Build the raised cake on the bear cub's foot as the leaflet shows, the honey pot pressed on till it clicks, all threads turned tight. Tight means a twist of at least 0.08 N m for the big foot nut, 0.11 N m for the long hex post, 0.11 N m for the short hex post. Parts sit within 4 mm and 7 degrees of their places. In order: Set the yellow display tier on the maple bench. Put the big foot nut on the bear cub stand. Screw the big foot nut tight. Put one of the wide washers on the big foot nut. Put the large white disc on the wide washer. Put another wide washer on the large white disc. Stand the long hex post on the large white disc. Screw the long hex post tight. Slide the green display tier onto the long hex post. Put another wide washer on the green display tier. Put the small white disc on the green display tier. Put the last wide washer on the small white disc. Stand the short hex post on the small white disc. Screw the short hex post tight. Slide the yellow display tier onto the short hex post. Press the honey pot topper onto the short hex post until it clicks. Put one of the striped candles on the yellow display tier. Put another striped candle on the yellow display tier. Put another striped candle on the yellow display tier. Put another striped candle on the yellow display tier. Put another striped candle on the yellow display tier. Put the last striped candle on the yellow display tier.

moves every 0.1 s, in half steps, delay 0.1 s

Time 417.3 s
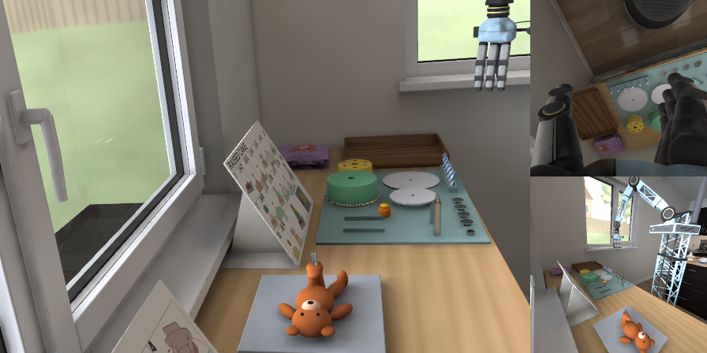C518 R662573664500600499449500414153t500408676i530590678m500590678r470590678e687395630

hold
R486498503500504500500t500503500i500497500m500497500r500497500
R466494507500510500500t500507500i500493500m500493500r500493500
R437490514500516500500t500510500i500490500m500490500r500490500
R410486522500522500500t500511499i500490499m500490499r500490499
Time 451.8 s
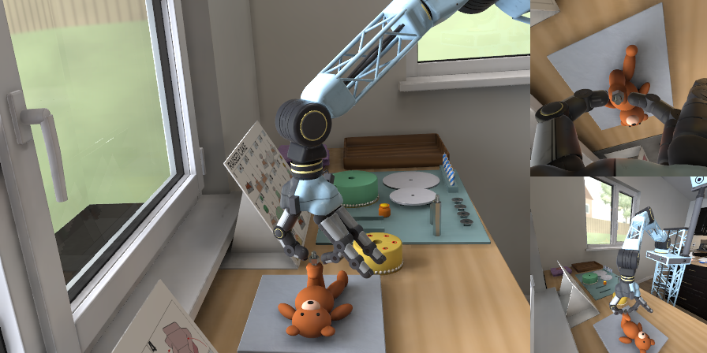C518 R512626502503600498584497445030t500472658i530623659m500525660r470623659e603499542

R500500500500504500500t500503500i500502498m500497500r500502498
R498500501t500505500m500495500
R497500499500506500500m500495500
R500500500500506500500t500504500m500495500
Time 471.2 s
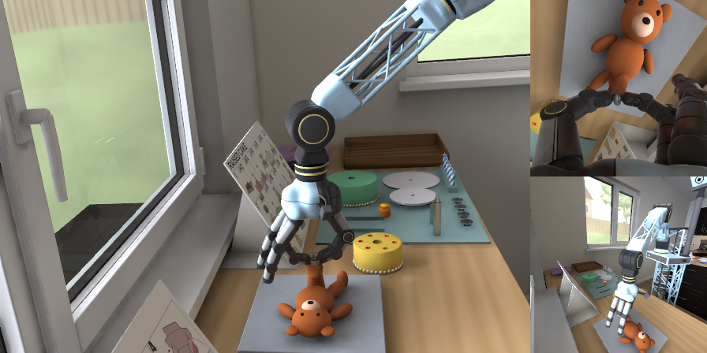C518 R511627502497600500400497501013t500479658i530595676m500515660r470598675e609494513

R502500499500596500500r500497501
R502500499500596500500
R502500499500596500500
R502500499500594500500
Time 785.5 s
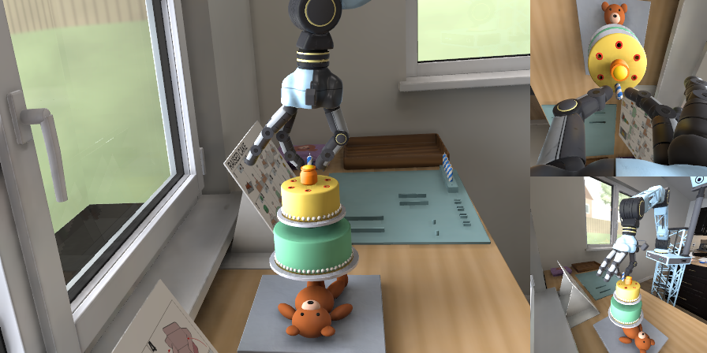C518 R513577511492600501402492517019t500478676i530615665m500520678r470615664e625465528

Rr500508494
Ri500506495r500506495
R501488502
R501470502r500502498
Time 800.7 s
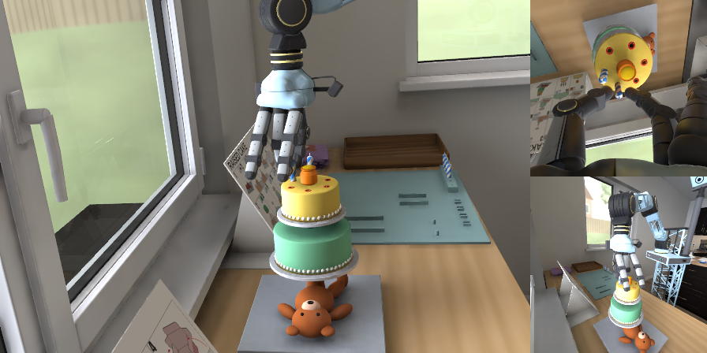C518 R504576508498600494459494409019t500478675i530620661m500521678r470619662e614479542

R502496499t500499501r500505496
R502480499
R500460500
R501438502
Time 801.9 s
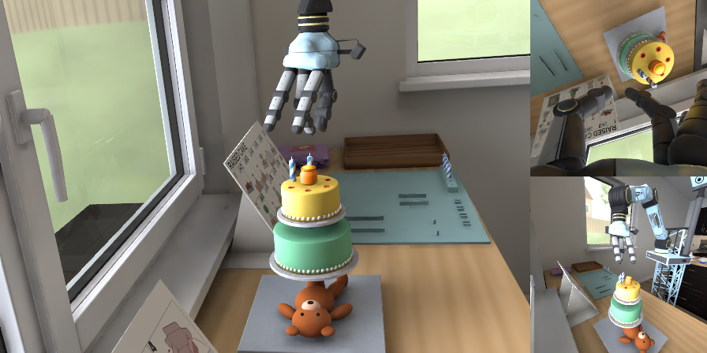C518 R522563530496600495443493418021t500477676i530624657m500521678r470625657e634457554

R570524587499520498500
R569526585499520498500
R569528583500520500500
R568532581500520500500
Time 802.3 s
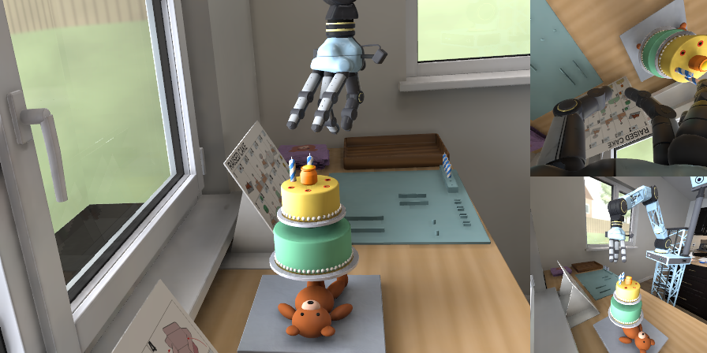C518 R536569548495600495431493428021t500477676i530624657m500521678r470625657e645449560

R569534583500520500500
R569536583499520498500
R568536581499520498500
R566536582500520500500
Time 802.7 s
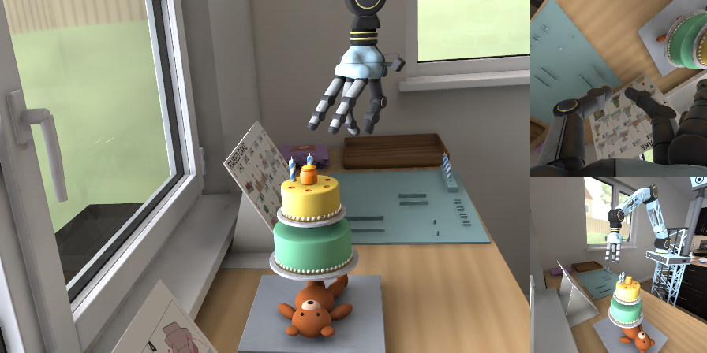C518 R550576565494600495422493438021t500477676i530624657m500521678r470625657e653445565

R569536583500520500500
R569538583500520500500
R566538582500520500500
R568536581502520499500
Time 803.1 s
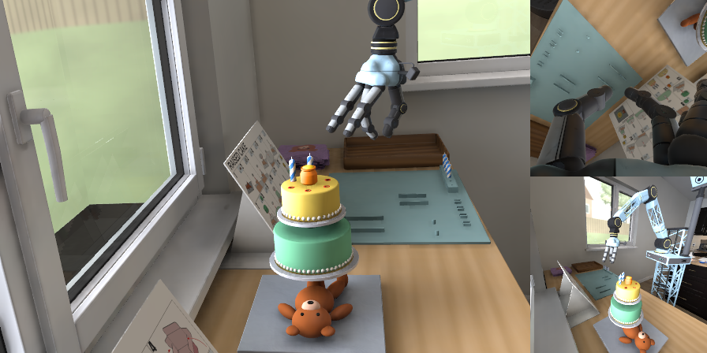C518 R564584582493600496414492450021t500477676i530624657m500521678r470625657e659443571

R568536581502520499500
R568536581500520500500
R569538583500520500500
R569536583500520500500
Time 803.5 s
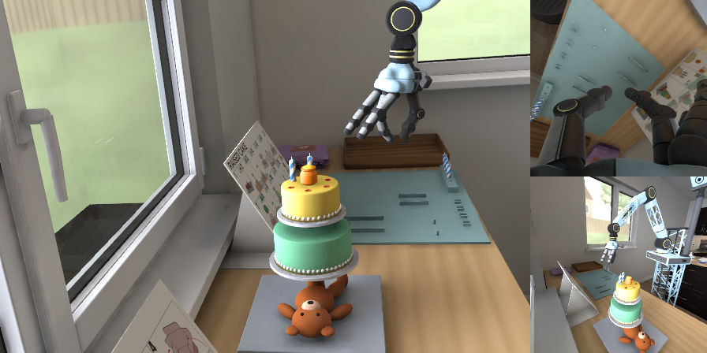C518 R577591599492600497407492464021t500477676i530624657m500521678r470625657e663442576

R568536581500520500500
R568536581500520500500
R566538582502520499500
R568538581502520499500
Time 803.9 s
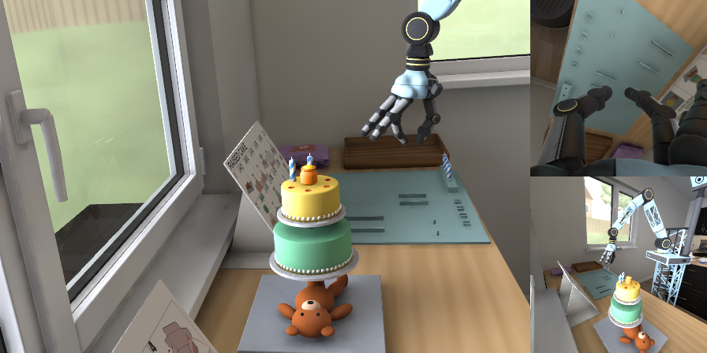C518 R591599616492600498403492477021t500477676i530624657m500521678r470625657e666443584

R568536581500520500500
R569536583500520500500
R569536583500520500500
R568538581502520499500
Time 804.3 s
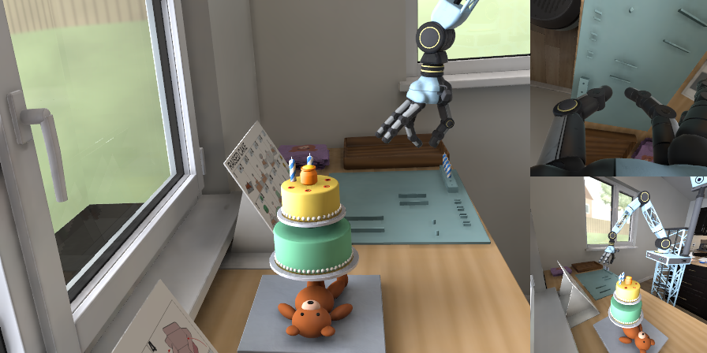C518 R605607633492600499401492492021t500477676i530624657m500521678r470625657e669447594

R568536581502520499500
R568536581500520500500
R569536583501520502500
R567540579503520501500
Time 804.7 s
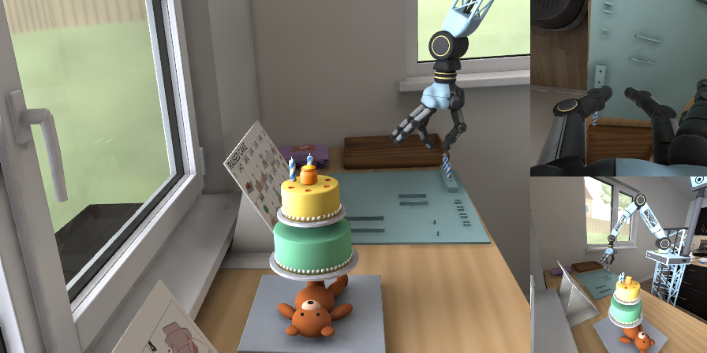C518 R619614650492600500401492506021t500477676i530624657m500521678r470625657e673451605

R560540573502518499500
R541544551500512500500
R523542527500506500500
R508528510
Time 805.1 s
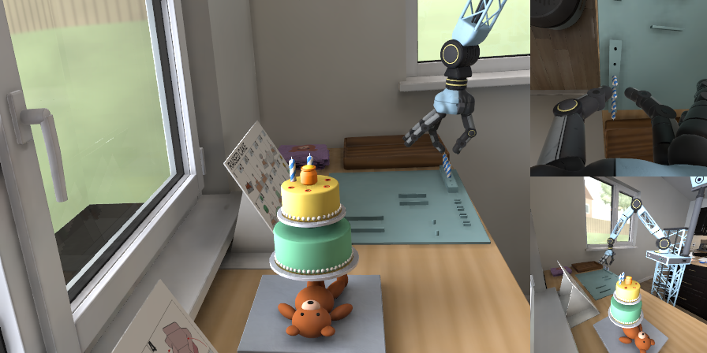C518 R629623663491600501402491517021t500477676i530624657m500521678r470625657e675457614

hold
hold
hold
hold
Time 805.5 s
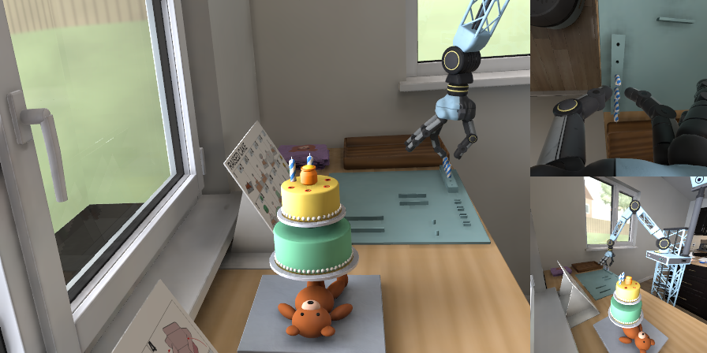C518 R630625664491600501402491517021t500477676i530624657m500521678r470625657e674458615

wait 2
R499512498
R497524497
R497536497
R497536499
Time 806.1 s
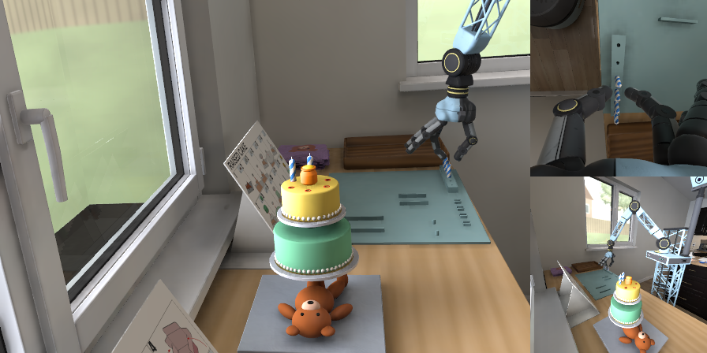C518 R629629663492600501402491517021t500477676i530624657m500521678r470625657e673461617

R501532497
R500524500
R500518500
R500512500
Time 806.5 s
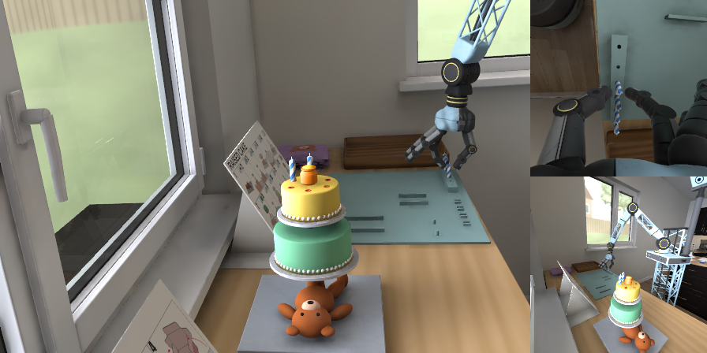C518 R629635663492600501402492517021t500477676i530624657m500521678r470625657e671464620

R500506500
hold
hold
Rt500503500m500497500
Rt500506500m500494500
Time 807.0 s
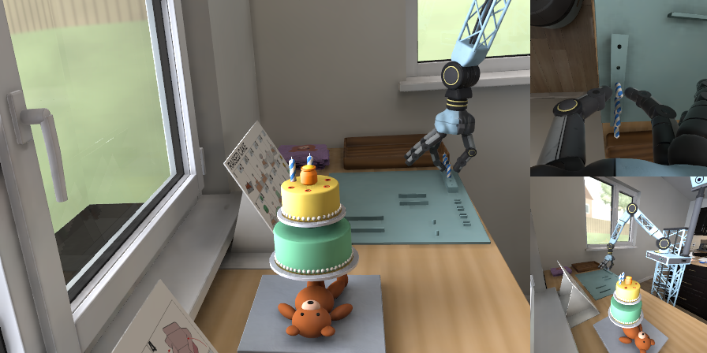C518 R629636663491600501402491517020t500477676i530624657m500521678r470625657e671465620

hold
Rt500506500m500494500
Rt500506500m500494500
Rt500502499m500497499
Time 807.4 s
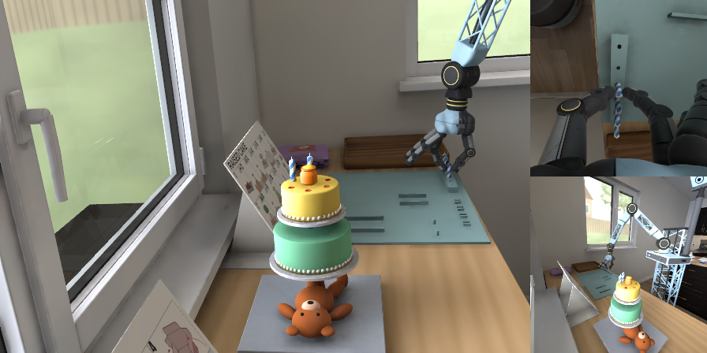C518 R629636663491600501402491517010t500483677i530624657m500515679r470625657e671465620

Rt500504498i500498502m500493497r500498502
Rt500507496i500494505m500488494r500494506
Rt500508496i500493506m500487494r500493506
Rt500509497i500492506m500487495r500492506
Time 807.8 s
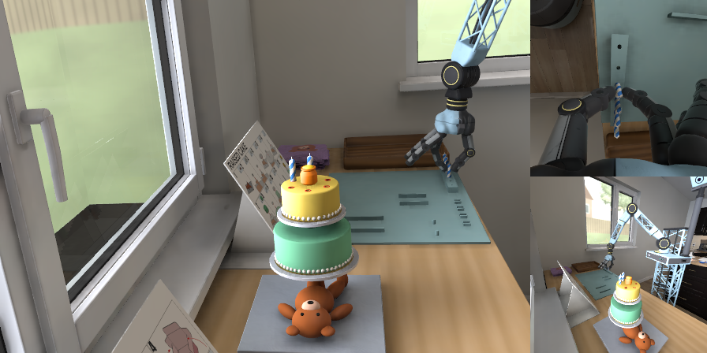C518 R629636663491600501402491517007t500484676i530621660m500514678r470621660e671465620

Ri500492506r500492506
Ri500492506r500492506
Rt500508497i500492505r500492505
R500498500i500492505r500492505
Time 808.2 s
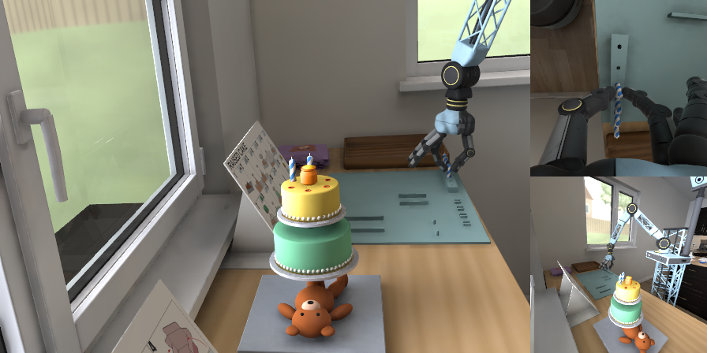C518 R629636663491600501402491517007t500484676i530612667m500514678r470612667e671465620

R500488500i500492505r500492505
R500474500i500492505r500492505
R499464498i500492504r500492504
R495458493500498500500i500493504r500495502
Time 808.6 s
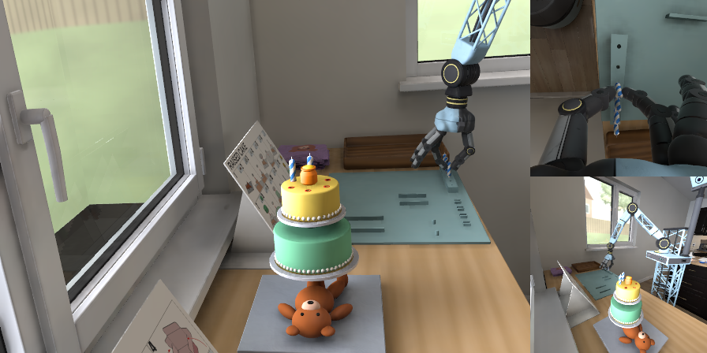C518 R629633663491600501402491517007t500484676i530602673m500514678r470602673e672462618

R478452470500488500500i500494503r500497501
R458446448500478500500i500496502r500496502e492462447
R442450428500470500500e484464442
R436456418500468500500e484468446
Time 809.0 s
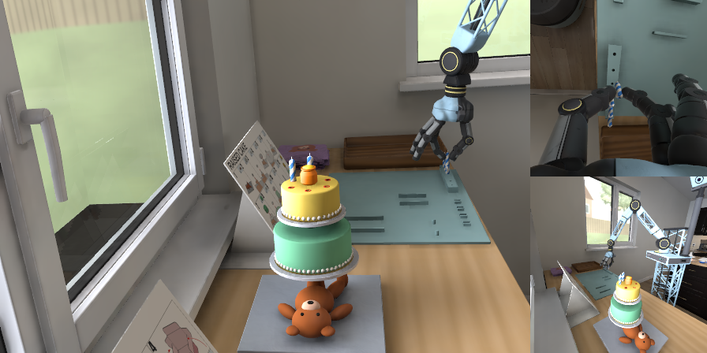C518 R624623656491600501401491507007t500484676i530596676m500514678r470597675e672455608

R435460416500466500500e486472452
R433458416500464500500e488474453
R433460415499464498500e490478457
R433458415499466498500e490480457
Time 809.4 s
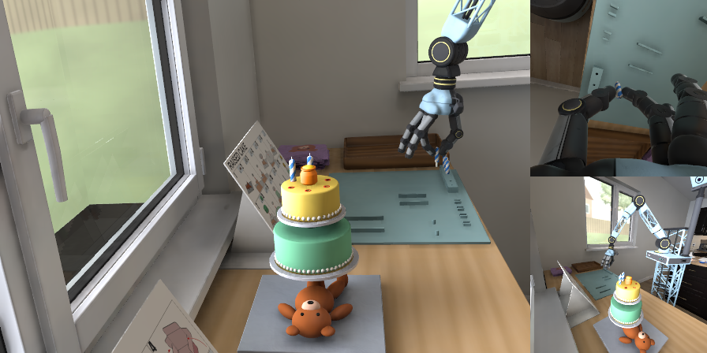C518 R610614638491600499402491482007t500484676i530595676m500514678r470595677e669449598

R433460416500466500500e489482459
R433458416498466501500e491484461
R433460416498464501500e491488465
R433460416500464500500e490490468
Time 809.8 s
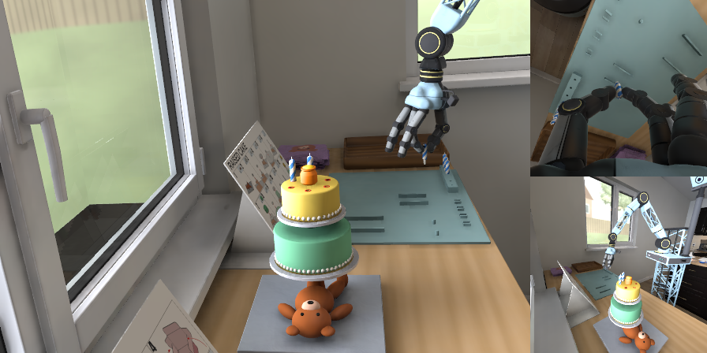C518 R597605620492600497410491458007t500484676i530595676m500514678r470595677e667446589

R433458416500466500500e488490470
R433458416498466501500e487494471
R433460416498466501500e485496473
R433460416500464500500
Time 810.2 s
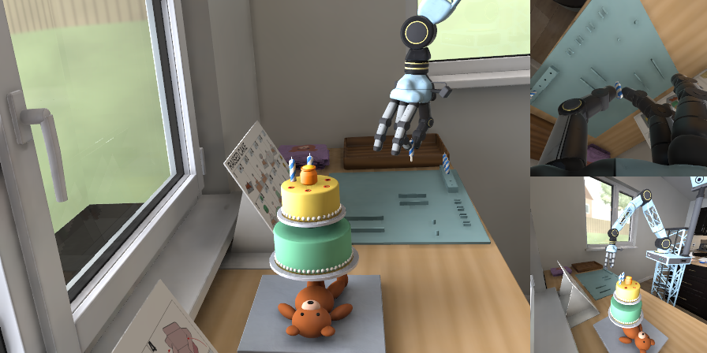C518 R583597603493600495423491437007t500484676i530595676m500514678r470595677e664444583

R433458416500464500500
R433458416498466501500
R435460416498466501500
R435460416500466500500
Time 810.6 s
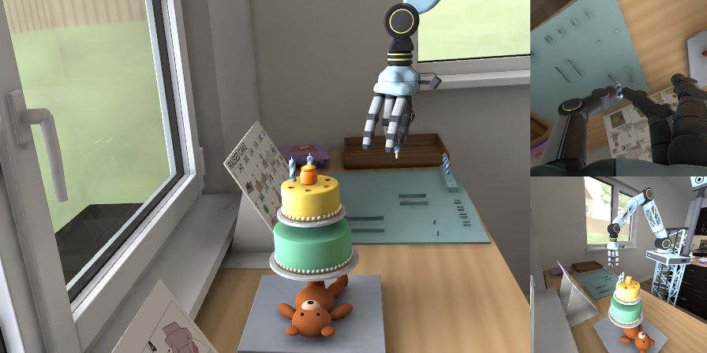C518 R569588586495600493441491419007t500484676i530595676m500514678r470595677e660444578

R433460416500464500500
R433460415500464500500
R433460416498466501500
R433458416498466501500
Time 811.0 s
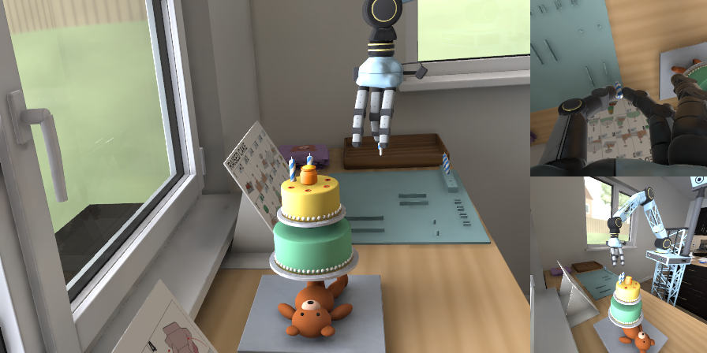C518 R556580568497600492464492407007t500484676i530595676m500514678r470595677e654447574

R433458416500466500500
R433460416500466500500
R434460414500466500500
R433460416500466500500
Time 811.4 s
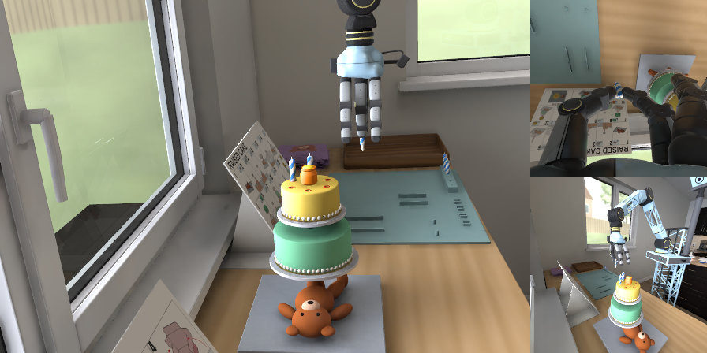C518 R542571550499600492488492401007t500484676i530595676m500514678r470595677e645452570

R433458416500464500500
R433460416498464501500
R435460416499466503500
R435462416501466502500
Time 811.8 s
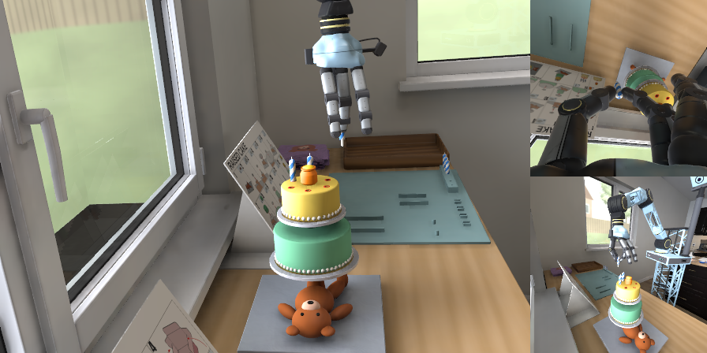C518 R529563533502600491514491401007t500484676i530595676m500514678r470595677e633460564

R434466412501464502500
R430472413500464500500
R430484413500464500500
R432500413501464502500
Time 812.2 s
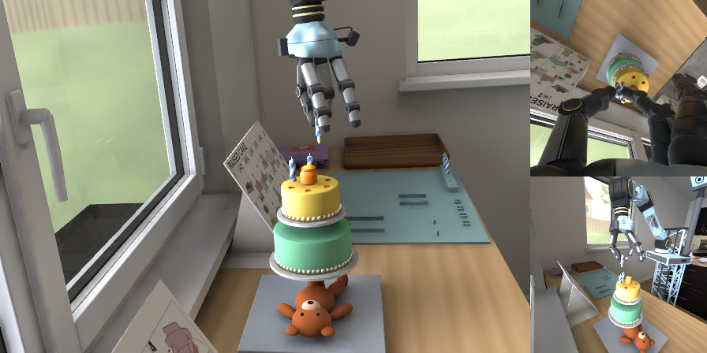C518 R515556515504600492538491408007t500484676i530595676m500514678r470595677e620473553

R439532421501468502500
R450558438501474502500
R469568465
R487558484499494503500
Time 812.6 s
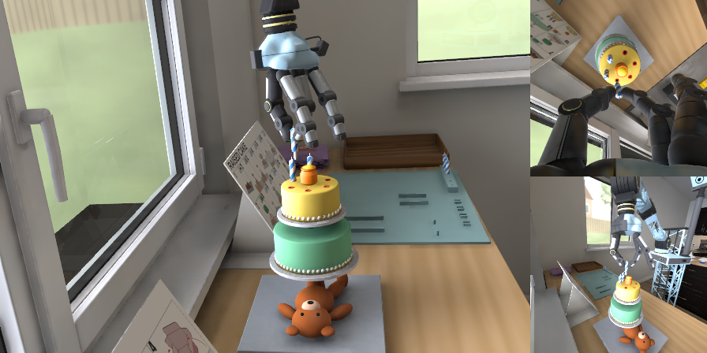C518 R503563500506600493557491418007t500484676i530595676m500514678r470595677e608489542

R499532498
hold
hold
hold
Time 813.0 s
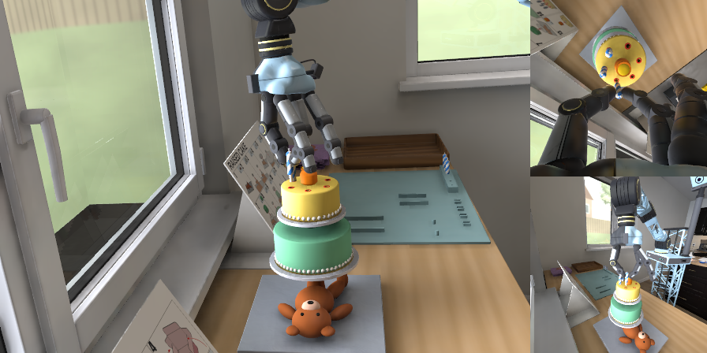C518 R503569499505600493558491419007t500484676i530595676m500514678r470595677e608490542

hold
hold
R500500500
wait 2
R500508500
R500516500502500499500
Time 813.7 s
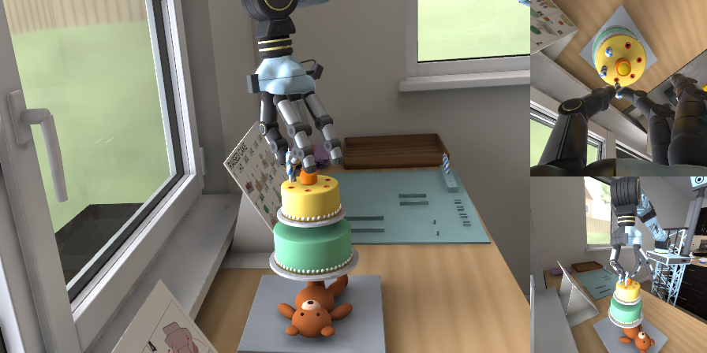C518 R502570499505600493558491419007t500484676i530595676m500514678r470595677e608490542

R500518500
R499514498
R500514500
R501518502
